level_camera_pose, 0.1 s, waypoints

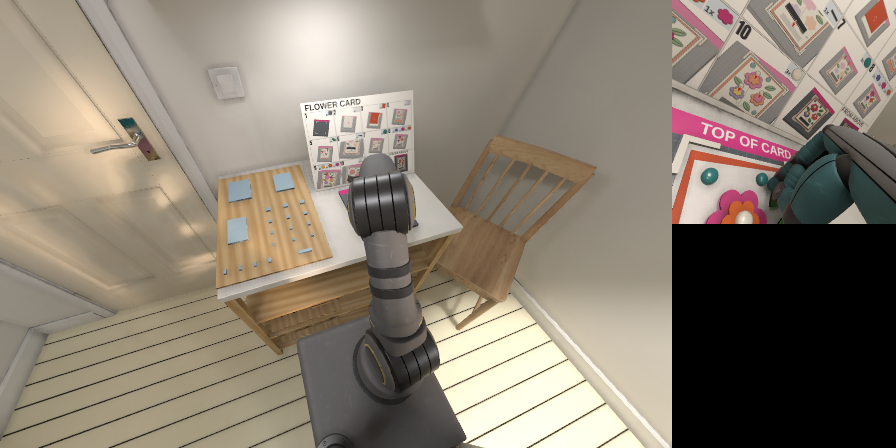R 137 551 621, 2 100 5, 28 -5 96, 0, tips 18 37 68, 15 40 105, 5 37 62. Base. Head -18 50. Camera 578, 0 77 64, 100 0 0
R534638405502600505528495596000t500500500i500500500m500500500 B500500500 E500500

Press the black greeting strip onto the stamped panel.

R536634404 E501500
